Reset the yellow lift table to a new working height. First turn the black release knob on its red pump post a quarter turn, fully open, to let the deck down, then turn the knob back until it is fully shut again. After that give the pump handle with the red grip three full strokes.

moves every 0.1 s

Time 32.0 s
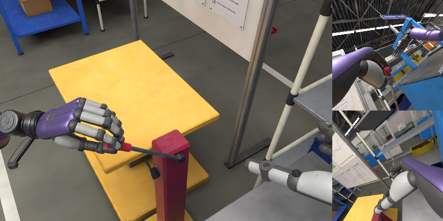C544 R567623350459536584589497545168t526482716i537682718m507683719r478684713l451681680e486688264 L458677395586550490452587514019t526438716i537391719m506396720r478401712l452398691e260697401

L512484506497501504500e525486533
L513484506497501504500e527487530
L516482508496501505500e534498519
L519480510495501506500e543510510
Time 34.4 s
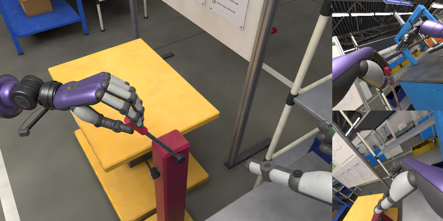C544 R567623350458536583589497546168t526481716i537682718m507683719r478684713l451681680e487688264 L472664404578562486439579505019t528438716i537389720m506396721r478401712l452398691e277676429

L460533473506503488500e459475501
L462536473506503488500e467475503
L463538474506504488500e474475505
L465542476506503488500e482478506
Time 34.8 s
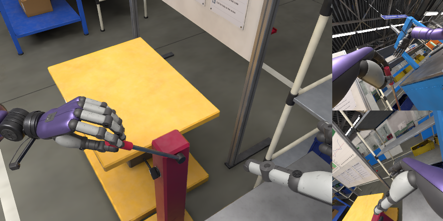C544 R567623350458536583589497546168t526481716i537682718m507683719r478684713l451681680e487688264 L458676395588547493454588514019t528437716i538388720m506395721r478401712l452398691e258677420

L466546476507504488500e490484506
L469546479506503489500e497494503
L474544482506503491500
L480535486504503494500
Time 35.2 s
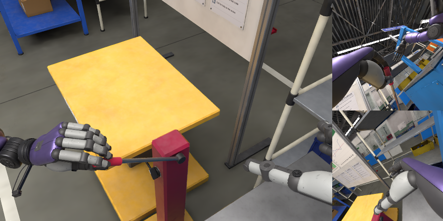C544 R567623350458536583589497546168t526481716i537682718m507683719r478684713l451681680e487688264 L446694388596529498472593526019t527437716i537388720m506395721r478401712l452398691e251676416

L486526489503504497500
L491516492
hold
L495507495
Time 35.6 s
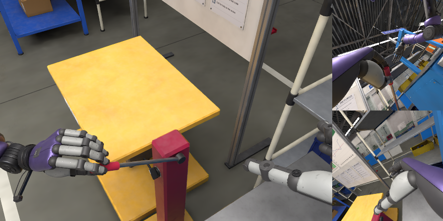C544 R567623350459536583589497545168t526481716i537682718m507683719r478684713l451681680e487688264 L445697386596528497474593527018t527437716i537389720m506395721r478401712l452398691e251677416

hold
hold
L498501497499502501500
L501495499498502503500
